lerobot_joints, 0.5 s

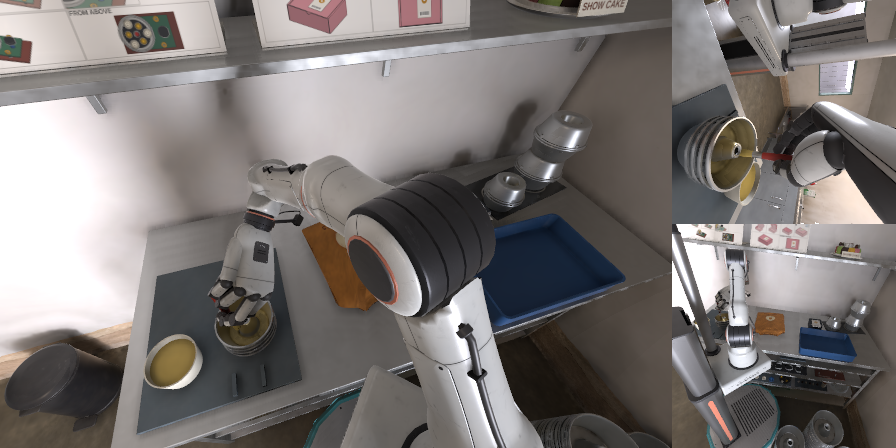R joints -61 32 92 -95 -121 26, 125 511 1068, -57 44 -69, -65 -76 5, 7, tips 20 52 177, 34 81 178, 10 81 179, -15 61 79, -31 60 72. Torso joints 584. Base. Head 26 50. Camera 10 192 1645, 58 28 -77, 44 -90 0
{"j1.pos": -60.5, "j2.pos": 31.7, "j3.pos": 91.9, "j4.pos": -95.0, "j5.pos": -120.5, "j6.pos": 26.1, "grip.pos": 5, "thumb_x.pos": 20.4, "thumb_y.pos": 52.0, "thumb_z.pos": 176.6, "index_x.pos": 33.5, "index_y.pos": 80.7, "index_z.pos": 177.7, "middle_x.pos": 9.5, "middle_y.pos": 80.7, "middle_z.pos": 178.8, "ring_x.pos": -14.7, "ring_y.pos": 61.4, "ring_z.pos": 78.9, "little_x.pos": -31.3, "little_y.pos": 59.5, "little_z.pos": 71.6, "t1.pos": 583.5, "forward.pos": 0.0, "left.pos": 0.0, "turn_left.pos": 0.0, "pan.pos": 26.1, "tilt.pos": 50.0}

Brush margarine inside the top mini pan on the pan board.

{"j1.pos": -59.3, "j2.pos": 37.0, "j3.pos": 86.0, "j4.pos": -94.6, "j5.pos": -122.4, "j6.pos": 26.8, "grip.pos": 0, "thumb_x.pos": 23.2, "thumb_y.pos": 72.1, "thumb_z.pos": 169.5, "index_x.pos": 31.0, "index_y.pos": 69.7, "index_z.pos": 173.5, "middle_x.pos": 8.2, "middle_y.pos": 72.7, "middle_z.pos": 174.5, "ring_x.pos": -14.2, "ring_y.pos": 61.8, "ring_z.pos": 79.2, "little_x.pos": -31.1, "little_y.pos": 59.6, "little_z.pos": 71.4, "t1.pos": 583.5, "forward.pos": 0.0, "left.pos": 0.0, "turn_left.pos": 0.0, "pan.pos": 26.1, "tilt.pos": 50.0}
